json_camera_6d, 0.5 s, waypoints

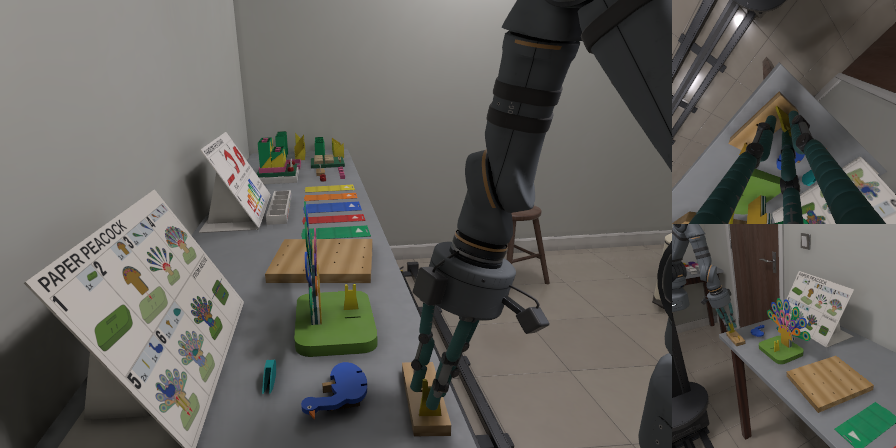R 130 224 623, -20 93 32, -3 32 -95, 25. Base. Camera 476, -4 -95 -32
{"arm": {"position": [0.130, 0.224, 0.623], "rotation": [0.978, 0.203, 0.038, -0.029, 0.318, -0.948], "gripper": 0.025}, "base": [0.000, 0.000, 0.000]}

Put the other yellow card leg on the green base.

{"arm": {"position": [0.130, 0.226, 0.624], "rotation": [0.979, 0.201, 0.038, -0.029, 0.322, -0.946], "gripper": 0.020}, "base": [0.000, 0.000, 0.000]}
